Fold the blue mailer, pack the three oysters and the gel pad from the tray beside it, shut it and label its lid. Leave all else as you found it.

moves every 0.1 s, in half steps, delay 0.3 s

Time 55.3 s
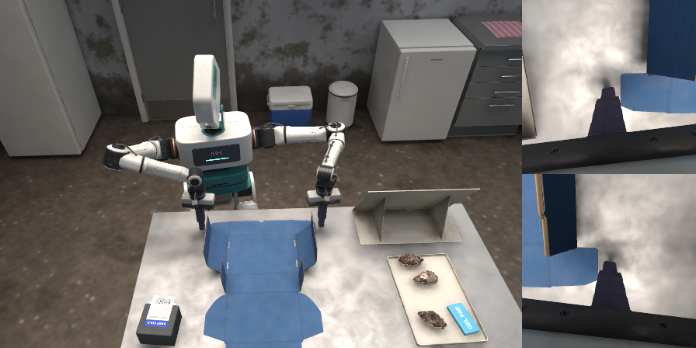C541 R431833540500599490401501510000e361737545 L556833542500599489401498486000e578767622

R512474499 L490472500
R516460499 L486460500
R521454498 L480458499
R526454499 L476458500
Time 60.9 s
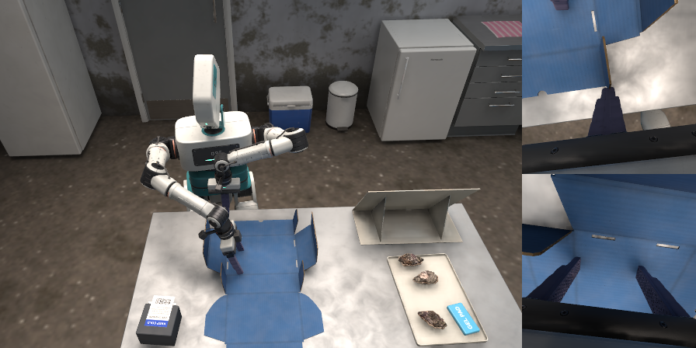C541 R473831497525597500499500600100e394752536 L457820551500599490400500497000e529737569

L503478454476500500500
L503482452476498500500
L505488451477498499500
L507494449477500499500
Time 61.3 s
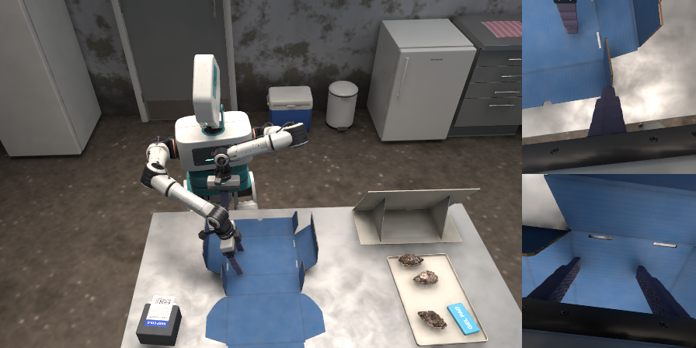C541 R473831497525597500499500600099e394752536 L457814544500596474400500498000e529732573

L508500448478500500500
L511504449478500500500
L512506450479498497500
L510508454479498497500e491494501
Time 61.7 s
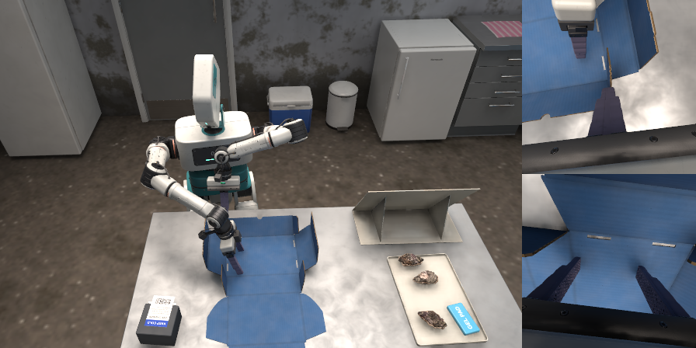C541 R473831497525597500499500600099e394752536 L457811534500591458400499498000e529730574

L507510454479500497500
R501514502499498503500 L506514455482500498500
R497488485493498512500 L506520469489498498500
R495460460487500521509 L504524488
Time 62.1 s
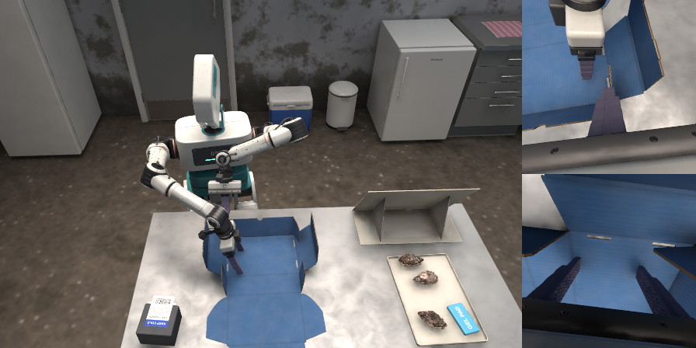C541 R473831497525597500499500600099e394752536 L459810525501582443400499498000e528729575

R494456434479500522500 L504524499502500499500
R490476415473500521518
R489494403470502520500
R491500405471502518500
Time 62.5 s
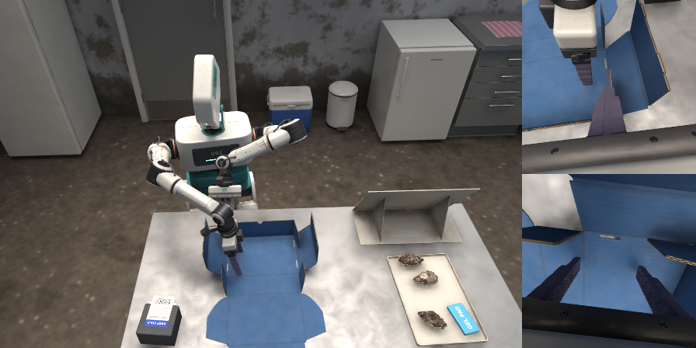C541 R472825486511599489498512599117e403750538 L459811520501578438400499497000e527730574

R494500441481500511500
R497500478
hold
hold
